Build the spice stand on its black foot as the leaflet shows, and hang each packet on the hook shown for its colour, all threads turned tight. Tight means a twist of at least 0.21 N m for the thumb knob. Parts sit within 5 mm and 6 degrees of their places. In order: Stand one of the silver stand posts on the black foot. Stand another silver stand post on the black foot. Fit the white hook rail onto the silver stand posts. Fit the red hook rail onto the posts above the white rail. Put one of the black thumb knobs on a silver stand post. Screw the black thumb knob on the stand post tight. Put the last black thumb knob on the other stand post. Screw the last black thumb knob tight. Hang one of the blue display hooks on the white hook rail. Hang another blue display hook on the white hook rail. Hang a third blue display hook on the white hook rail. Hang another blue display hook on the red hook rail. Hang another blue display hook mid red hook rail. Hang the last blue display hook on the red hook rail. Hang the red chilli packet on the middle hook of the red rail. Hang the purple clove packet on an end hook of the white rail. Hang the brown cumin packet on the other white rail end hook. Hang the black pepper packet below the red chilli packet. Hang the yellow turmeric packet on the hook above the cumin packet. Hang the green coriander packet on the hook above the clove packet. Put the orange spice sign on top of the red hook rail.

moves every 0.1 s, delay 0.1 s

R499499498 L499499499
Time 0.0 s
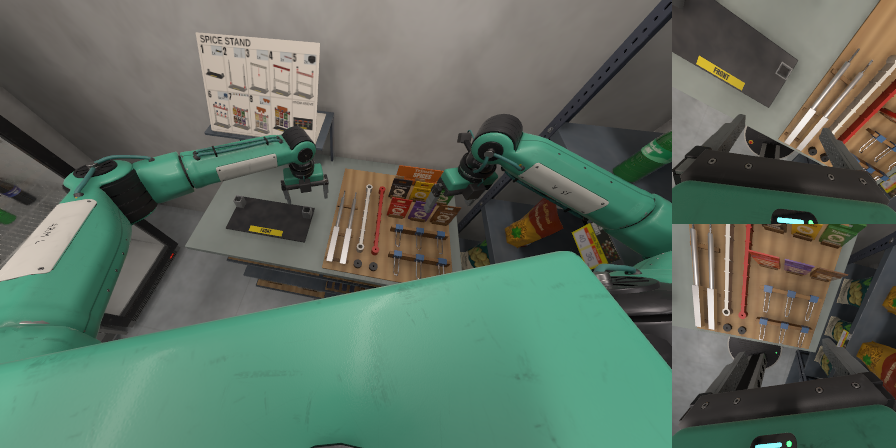C559 R575626342500600500598500519110e647585284 L474650365500600500598500520110e398580314 E489559

L495500495
L488501489
L476503479
L465504471
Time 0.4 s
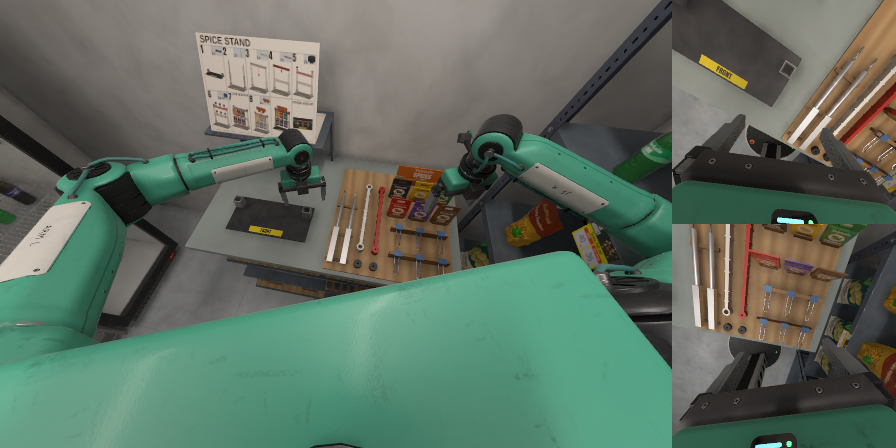C559 R575626341500600500598500519110e647585284 L470651361500600500598500520110e392580311 E489559

L458506465
L456506463e457498472
L455507462e457496469
L455506462
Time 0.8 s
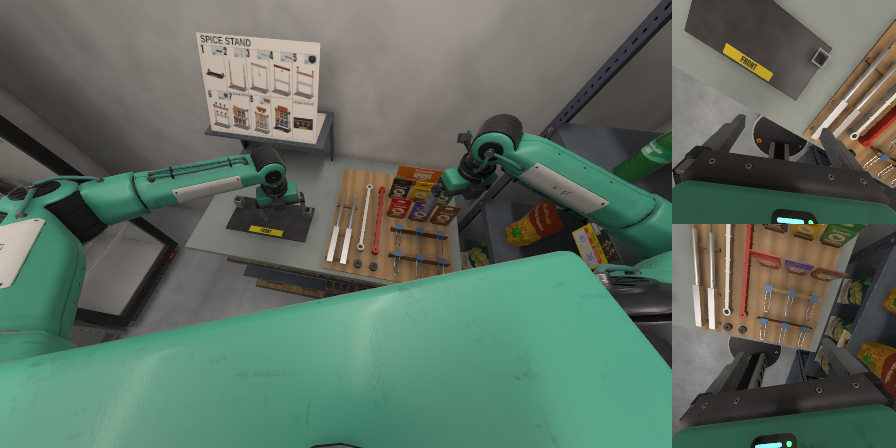C559 R575626342500600500598500519110e648585284 L452654347500600500598500520110e374580299 E489559

L455507462
L455507462
L455507461
L455506462e466491457
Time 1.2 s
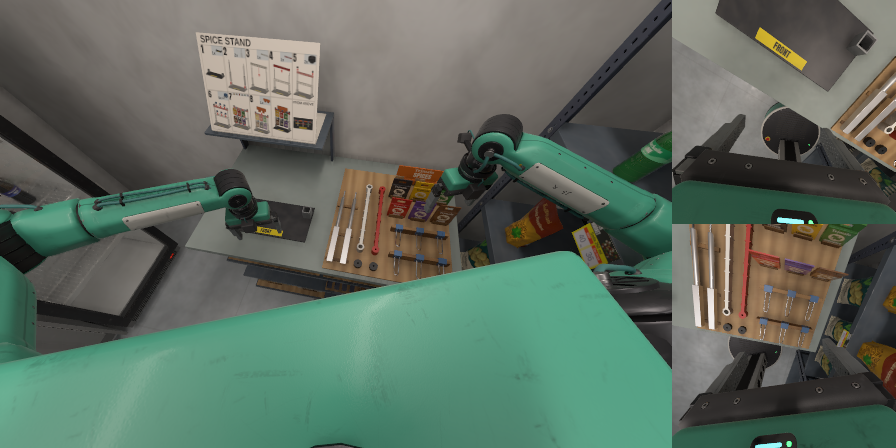C559 R575626342500600500598500519110e648585284 L434657331500600500598500520110e358579282 E489559

L455507462
R500499499 L455507463
L455507462
L455506462
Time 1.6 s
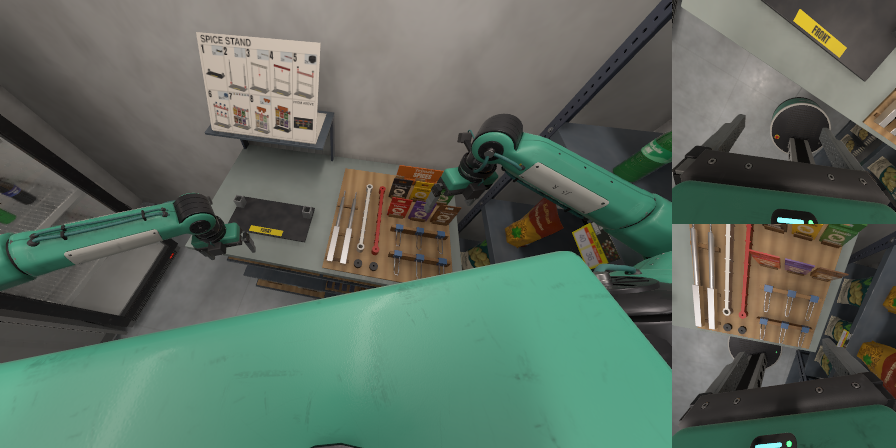C559 R575626342500600500598500519110e648585284 L415660316500600500598500520110e346575262 E489559

L455507462
L456507462e483483448
L456507462e487482449
L456506463e490481449
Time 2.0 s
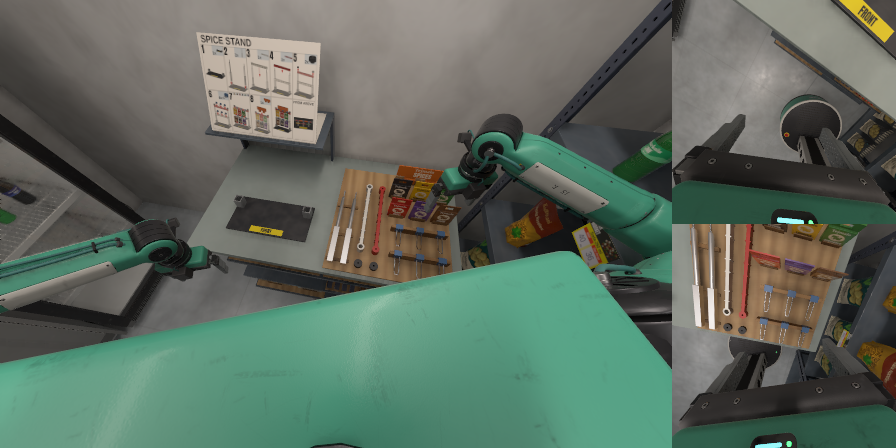C559 R575626342500600500598500519110e648585285 L397663300500600500598500520110e339569239 E489559

L457506464
L459506465
L466505471
L475504479
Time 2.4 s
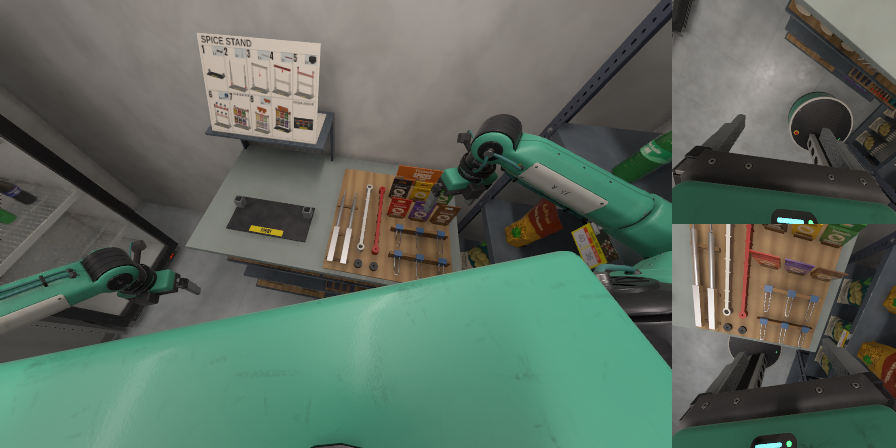C559 R575626342500600500598500519110e648585285 L380666286500600500598500520110e337562220 E489559

L486502488
hold
hold
hold
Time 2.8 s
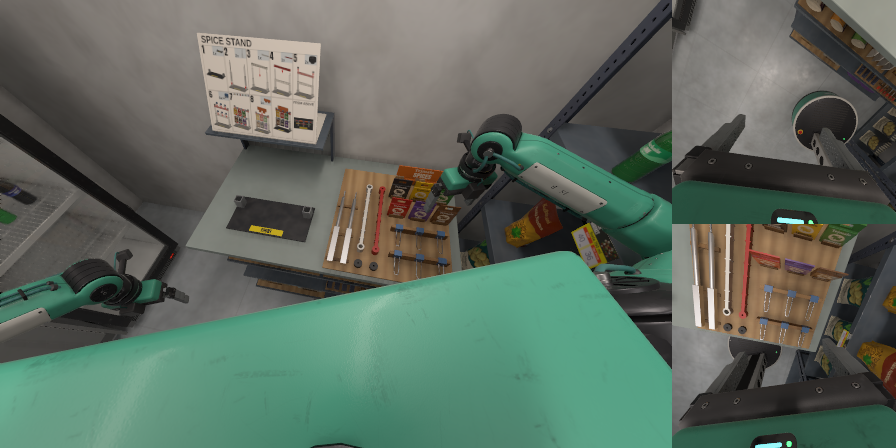C559 R575626342500600500598500519110e648585285 L377667284500600500598500520110e337560217 E489559

hold
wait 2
L501498498
hold
hold
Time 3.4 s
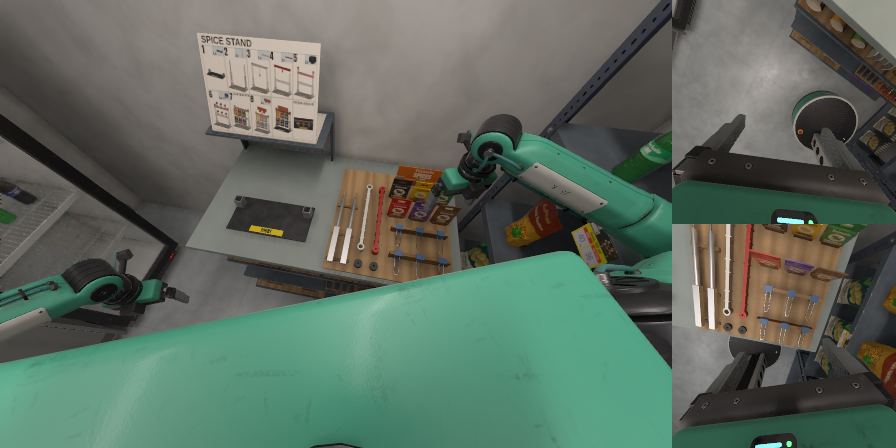C559 R575626342500600500598500519110e648585285 L377666283500600500598500520110e337560217 E489559

hold
B500501500
B500507499
B501517497
B502529495
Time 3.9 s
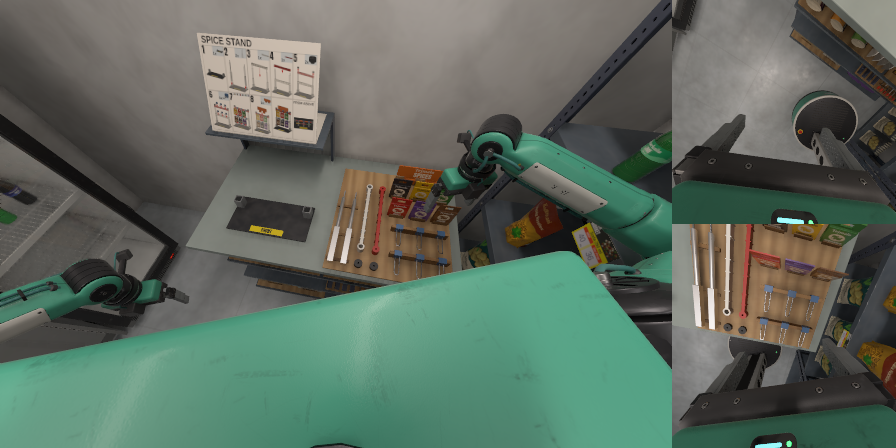C559 R575626342500600500598500519110e647585285 L377666283500600499598500520110e336560216 E489559

B503541493
B503551492
B504558490
B504563489
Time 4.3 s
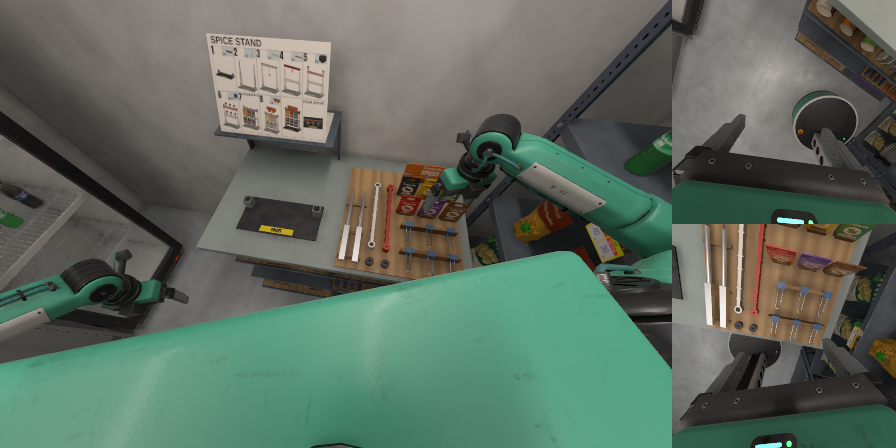C559 R574626342500600500598500519110e646585285 L376666283500600499598500520110e336560216 E489559

B504567489
B504569489
B505568489
B505565489
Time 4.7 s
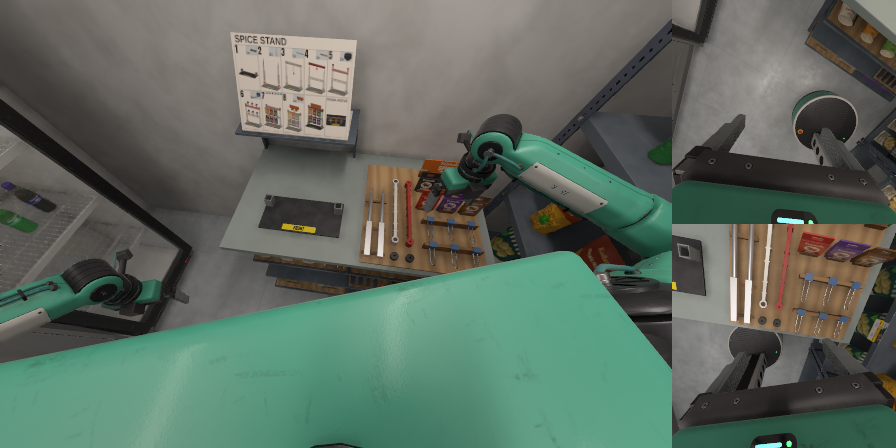C559 R575626342500600500598500519110e648585285 L377666283500600500598500520110e337560217 E489559

B504560490
B503552491
B502543493
B502533495
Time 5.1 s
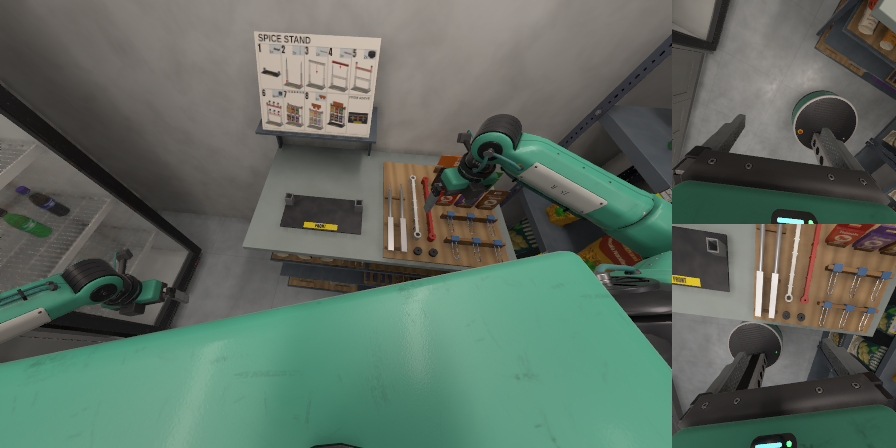C559 R576626342501600500598499519110e648585284 L378667283500600500598500520110e337560217 E489559

B501522496
B501510498
hold
hold
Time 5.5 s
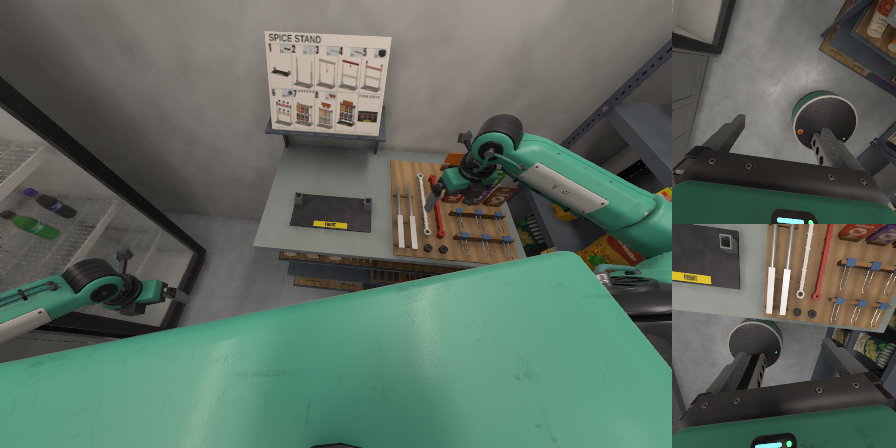C559 R576626342500600500598499519110e650585285 L378666284500600500598500520110e339560217 E489559

hold
hold
hold
hold
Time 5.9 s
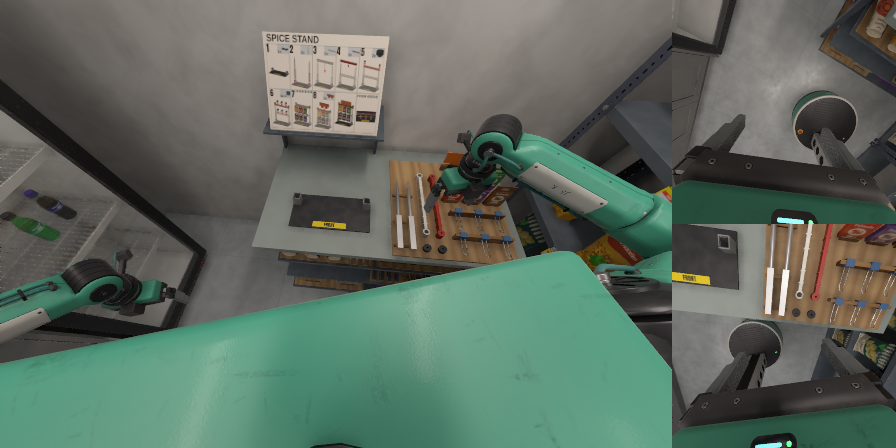C559 R575626342500600500598500519110e647585285 L377666283500600500598500520110e336560216 E489559

hold
hold
hold
E494496
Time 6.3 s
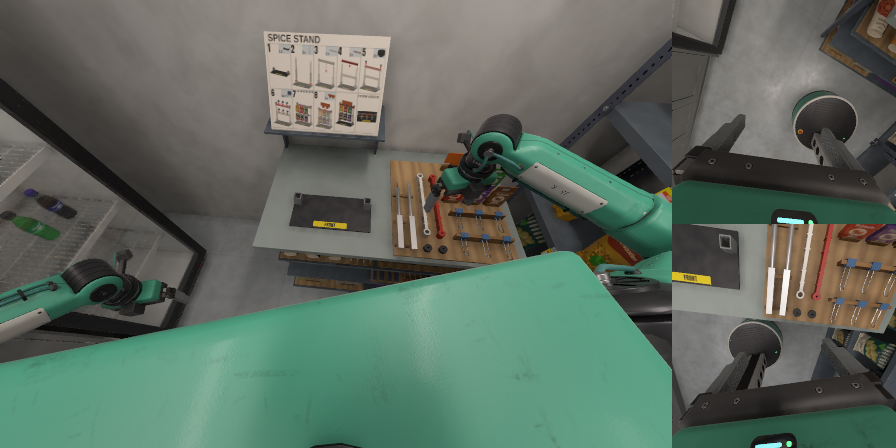C559 R575626342500600500598500519110e648585285 L377666283500600500598500520110e337560217 E489559

E475482
E452466
E440458
E450465
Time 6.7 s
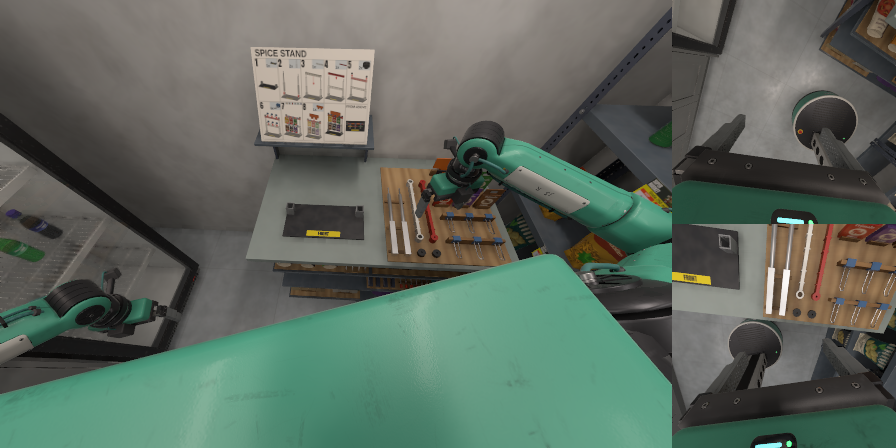C556 R567627347500600500596500527110e643586295 L373667273500600500596500528110e339561203 E484556

hold
hold
hold
hold
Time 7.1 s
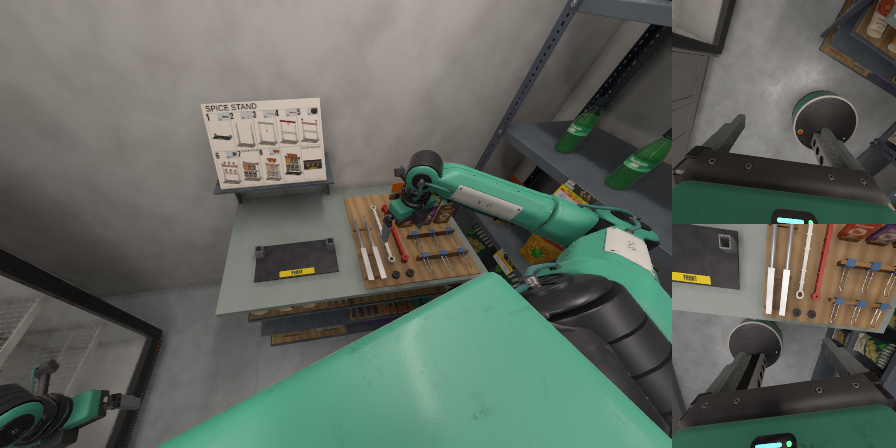C549 R546629355500600500590500543110e631588318 L368669249500600500590500544110e347563174 E475549

hold
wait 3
R498500498499501502500
R494501498499502504500
R490503498498502506500
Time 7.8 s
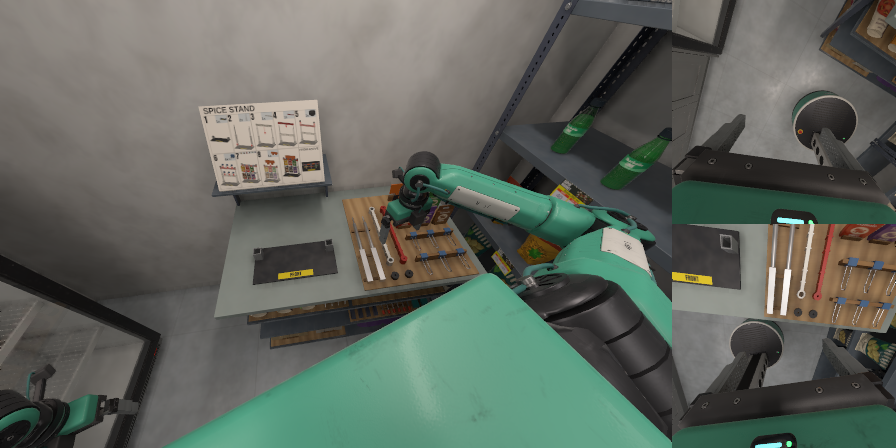C549 R545630355497600500591503542110e630588318 L368669249500600500590500544110e347563174 E474549

R486503497496503508500e497505501
R481503496495505510500e497505501
R477503496495507512500e497506501
R473503496493508515500e496508500
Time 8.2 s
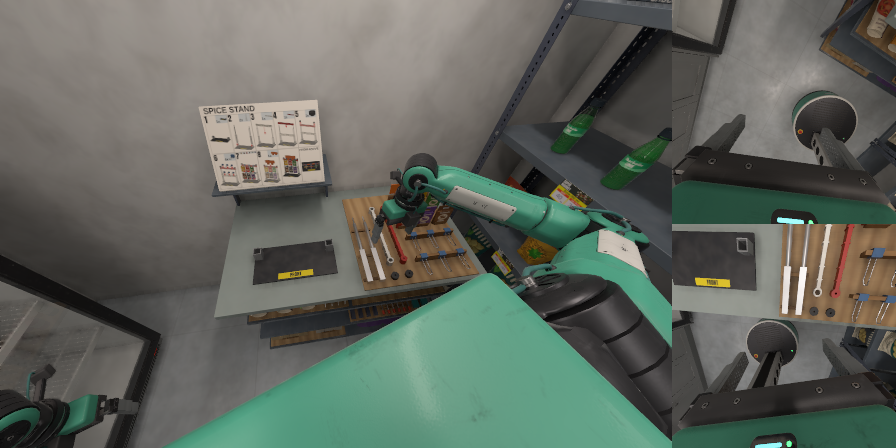C549 R537631354484598494592517535110e629591318 L368669249500600499590500544110e347563174 E474549

R469501496491509517500e496509500
R466498497490511519500e496510499
R464496498489514520500e496511498
R462493500487516521500e495512498
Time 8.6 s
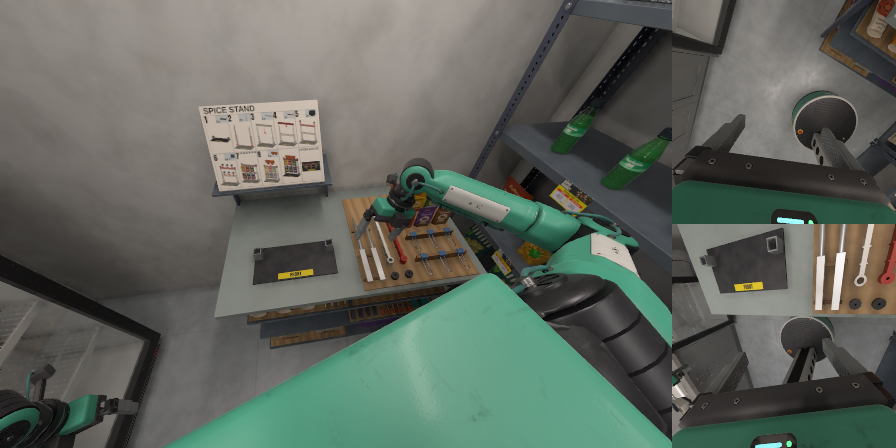C549 R523631353457589485588545516110e628594317 L368669249500600500590500544110e347563174 E474549

R460489504485517523500e495513498
R461485508484520525500e494514497
R463481514481522525500e495514497
R466479520479524526500e494515496
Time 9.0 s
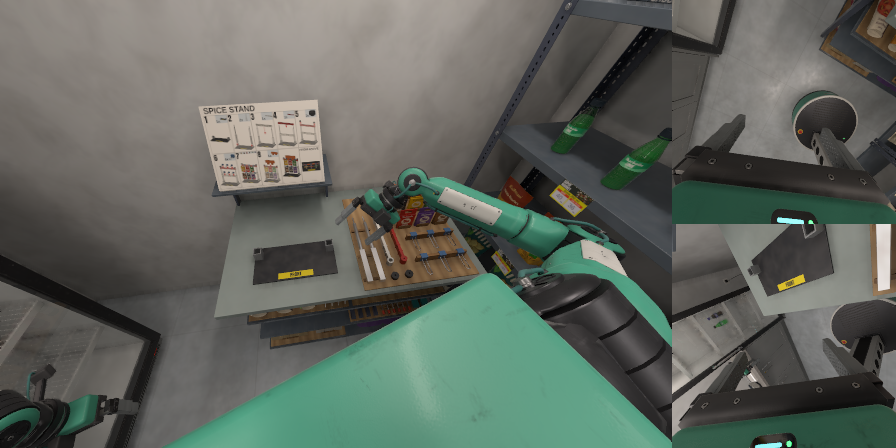C549 R506626356426565483567571480110e626600316 L368669249500600500590500544110e347563174 E474549

R470477528477527526500e493516496
R476477536475529527500e492517495
R484478545473531527500e492517494
R493483553471533527500e492518493
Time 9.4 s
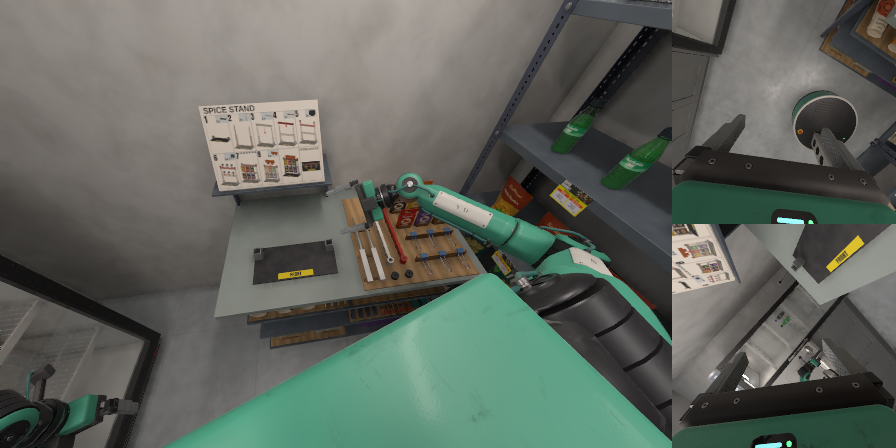C549 R496617371404529501521573435110e623606314 L368669249500600500590500544110e347563174 E474549

R504489560470534527500e491518493
R514498564469535526500e491519493
R523507566468536526500e490520492
R530517563468537525500
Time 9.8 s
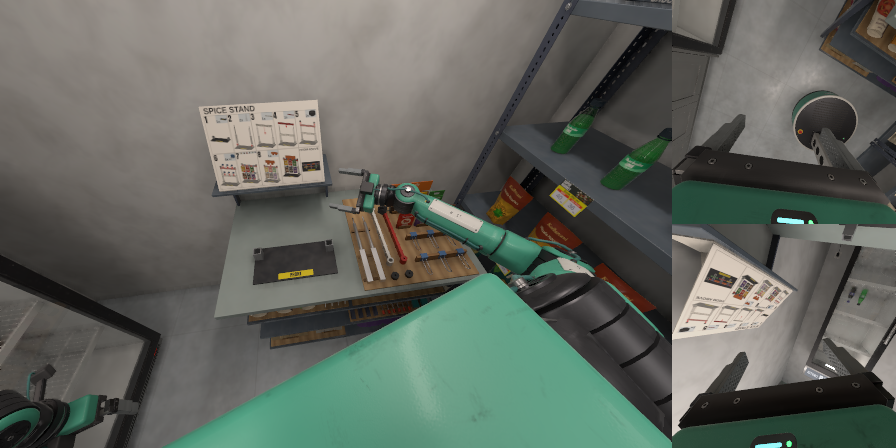C549 R500616397409502542461534414110e619613312 L368669249500600499590500544110e347563174 E474549

R535526558469537524500
R538533551471537522500
R537539542472537521500e480523496
R533544532472536520500e476523498
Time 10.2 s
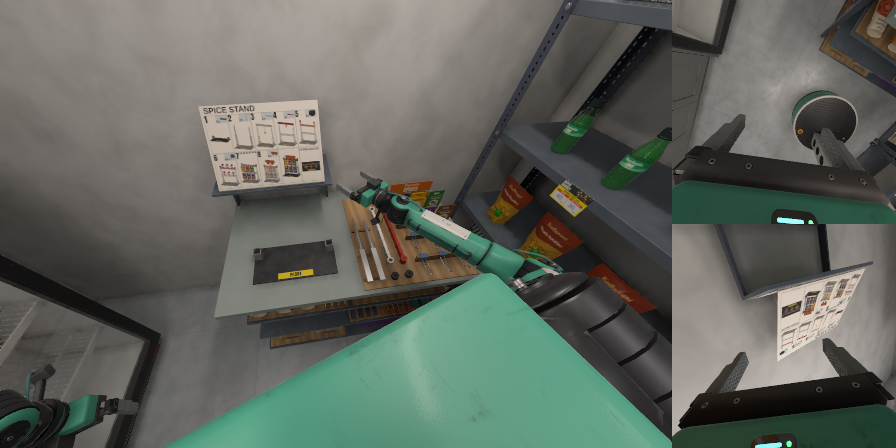C549 R514629419442504581419481444110e613622309 L368669249500600500590500544110e347563174 E474549

R527549522471534520500e473522501
R522553513468534523500e472517506
R516559505463535528500e471513511
R511565496460537532500e472507517
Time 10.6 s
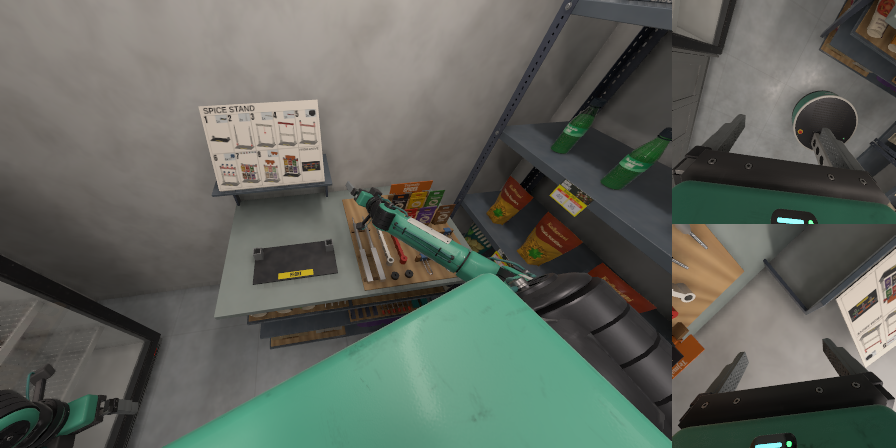C549 R523648426476528593417444495110e605628309 L368669249500600500590500544110e347563174 E474549

R507565488460537534500e476501521
R506558482463538532500e481496522
R506548478466538528500e485492522
R505540474469538524500e487490522
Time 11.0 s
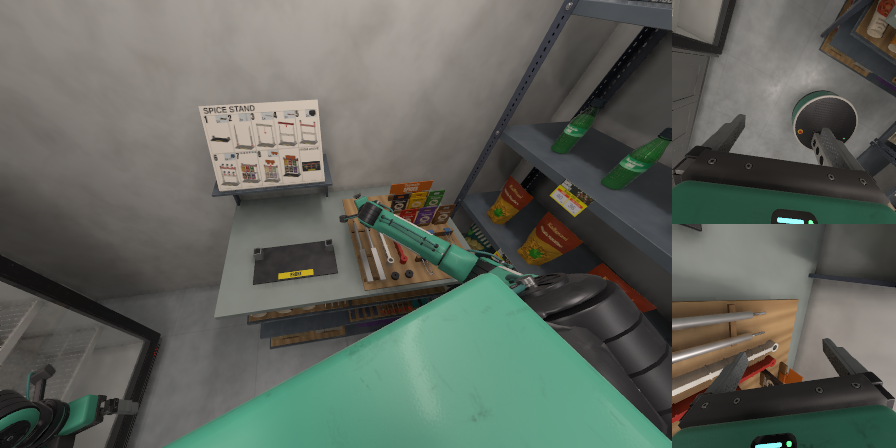C549 R526676419500573568474434571110e595628318 L369669248500600499590500544110e347563174 E474549

R504532472471538520500e488489521
R503525470472538515500e488489520
R502519469474537512500e489489519
R502513469476536508500e490489518
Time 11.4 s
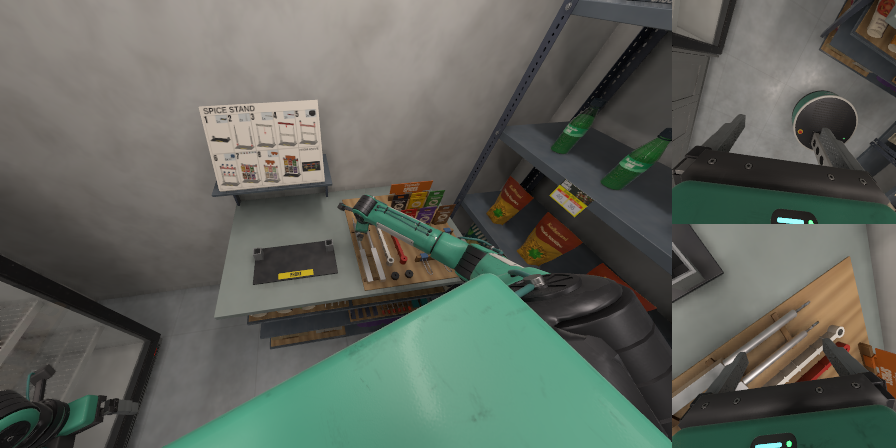C549 R527687409507593536526463589110e592625324 L369669248500600500590500544110e347563174 E474549

R502507470477534505500e490489517
R501502471478532503500e490489516
R501498472479530501500e491489514
R501494475481528498500e492490513
